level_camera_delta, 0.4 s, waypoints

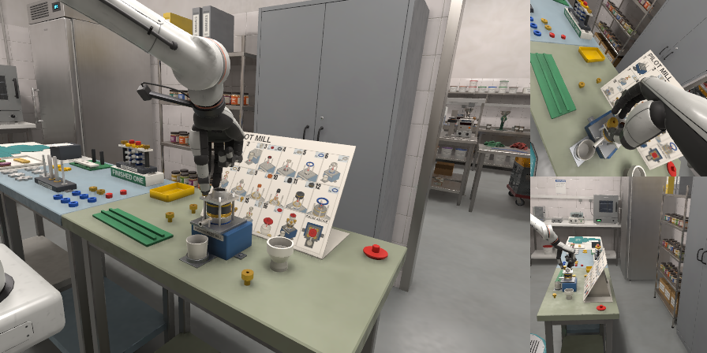R -127 201 703, 0 100 0, 7 0 100, 32, tips 21 39 176, 34 92 178, 9 93 178, -14 57 93, -30 56 84. Base. Camera 371, 1 25 97, 100 -5 0

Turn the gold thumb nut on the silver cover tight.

R483499521501499500499t500501500i500500500m500500500r500500500l500500500 B500500500
